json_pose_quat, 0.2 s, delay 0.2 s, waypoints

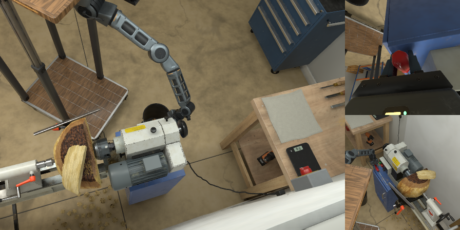R 867 -133 806, -36 -35 -87, 70 -71 -1, 32. Camera 977 -786 2394, -6 42 -91, 88 45 15
{"arm": {"position": [0.867, -0.133, 0.806], "rotation": [0.095, 0.892, 0.369, -0.241], "gripper": 0.032}}

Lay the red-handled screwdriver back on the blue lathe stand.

{"arm": {"rotation": [0.093, 0.894, 0.370, -0.236], "gripper": 0.038}}
